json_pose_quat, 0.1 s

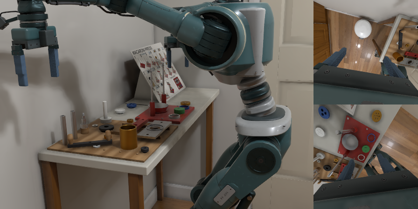R 295 -232 220, -1 5 -100, -78 -63 -2, 68. L 421 509 300, 0 0 -100, 0 -100 0, 110. Base. Camera -170 1225 455, 35 -90 -26, -93 -36 -3
{"right": {"position": [0.295, -0.232, 0.220], "rotation": [0.019, -0.902, 0.431, 0.013], "gripper": 0.068}, "left": {"position": [0.421, 0.509, 0.300], "rotation": [0.000, -1.000, 0.001, 0.000], "gripper": 0.110}, "base": [0.000, 0.000, 0.000]}

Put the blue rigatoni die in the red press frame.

{"right": {"position": [0.296, -0.236, 0.221], "rotation": [0.012, -0.901, 0.433, 0.007]}, "left": {"position": [0.421, 0.509, 0.301]}}
